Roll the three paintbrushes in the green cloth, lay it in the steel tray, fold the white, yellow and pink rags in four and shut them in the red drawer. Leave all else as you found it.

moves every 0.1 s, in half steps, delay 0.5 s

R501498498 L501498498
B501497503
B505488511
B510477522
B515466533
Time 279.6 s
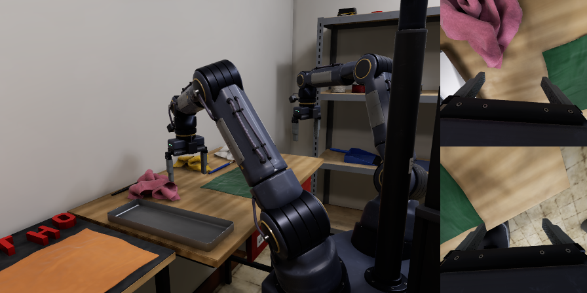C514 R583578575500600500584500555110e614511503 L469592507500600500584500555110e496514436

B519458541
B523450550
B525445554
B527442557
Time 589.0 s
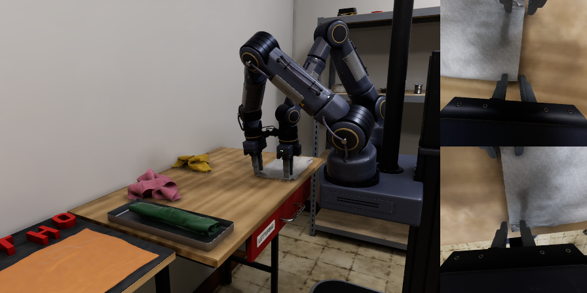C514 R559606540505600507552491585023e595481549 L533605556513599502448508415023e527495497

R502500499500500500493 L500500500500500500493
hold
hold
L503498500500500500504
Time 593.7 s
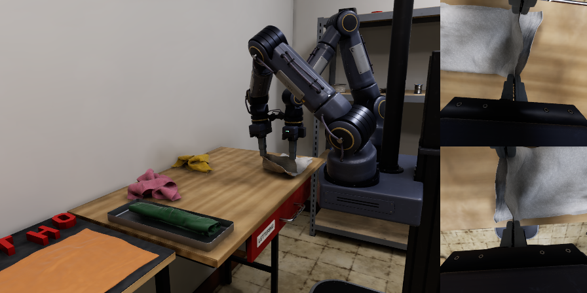C514 R565592550500600500551500586002e611471564 L539591565509600495448500414002e534490503

R488522477511500495500 L496504491502500499500
R490522480506500495500 L497504492502500499500
R492520481505500496500 L497504492503500498500
R493522483506500498500 L498504494
R493522483506500498500
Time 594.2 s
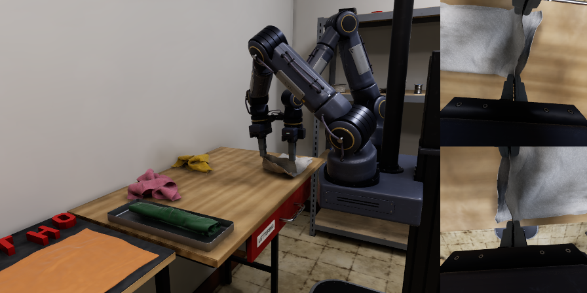C514 R564593548502600502551497586002e608472561 L539592565509599496448501415002e534491502

R496514491503500498500
R499506496
hold
hold
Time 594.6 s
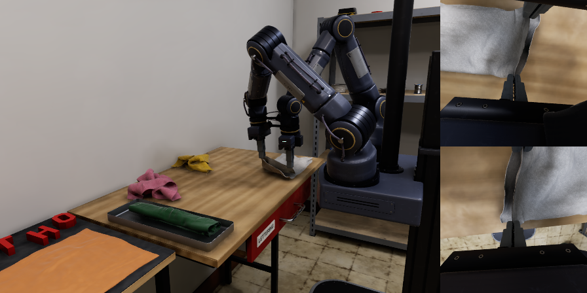C514 R561598544506599509551490585002e602476552 L538593563510599497448503415002e533491500

R503498493500500500517
R500498490500500500535
R500500493
R501500494
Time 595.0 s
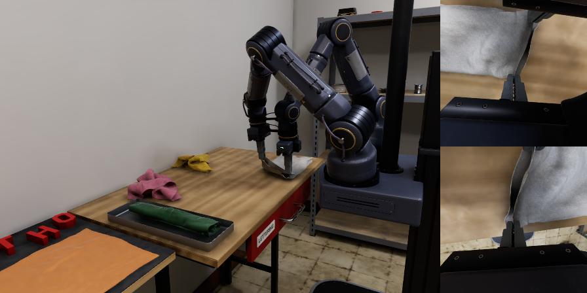C514 R559602542507599512551486585002e598479548 L537594563511599497448503415002e532491500

hold
hold
hold
hold
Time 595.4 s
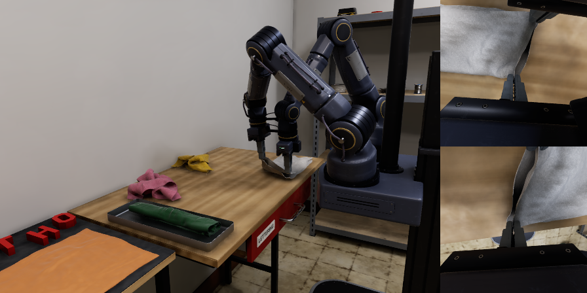C514 R559602540507599512551486585010e598479547 L537594563511599497448503415002e532491500

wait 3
R502506503
R501514504
R501518504
R500516503500500500500
R501516502
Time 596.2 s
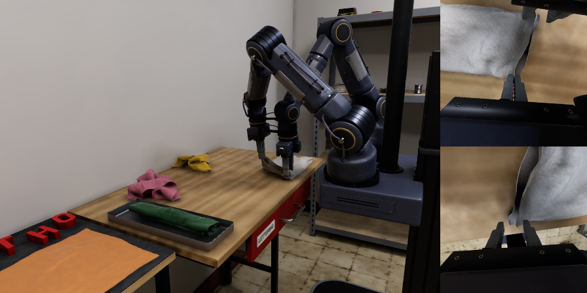C514 R559602540507599512551486585037e598480547 L537594563511599498448503415002e532491500

R501516502500500500492
R502510503
R504502505
R505498504 L503498500
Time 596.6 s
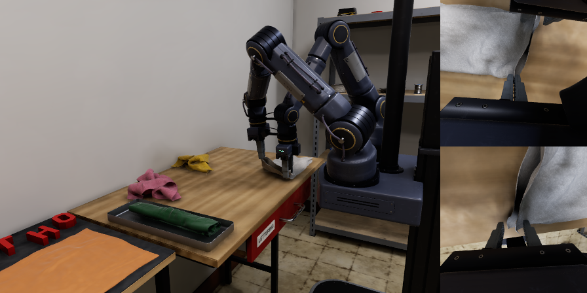C514 R559605541507599512551486585037e596481547 L537594563511599498448503415002e532491500

R505498504500500500493
R504498505500500500493
R504498505500500500493
R504500502500500500493
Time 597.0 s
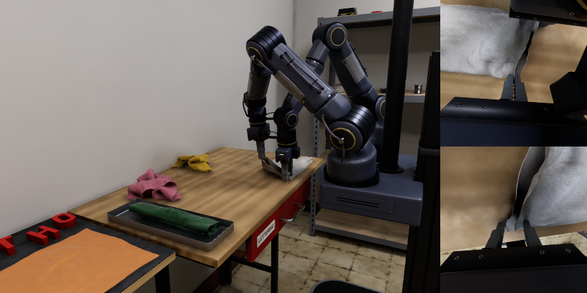C514 R559608541507599512551486585037e594483546 L537594563511599498448503415002e532491500

hold
R503498500500500500497
R503498500500500500494
R502498499500500500496
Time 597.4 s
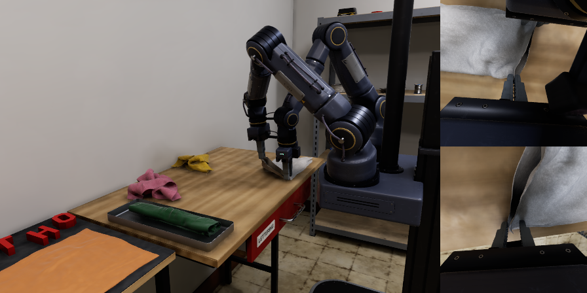C514 R559607542507599512551486585019e594482547 L537593563511599498448503415002e532491500

R502500499500500500497
hold
R503500500500500500497
hold
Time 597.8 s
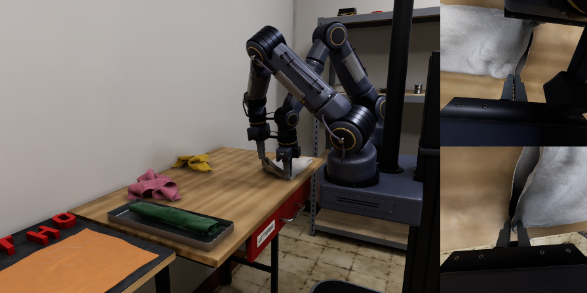C514 R559607543507599512551486585008e594482547 L537593563511599498448503415002e532491500

hold
R500498500501500502504
hold
R503498500500500500500
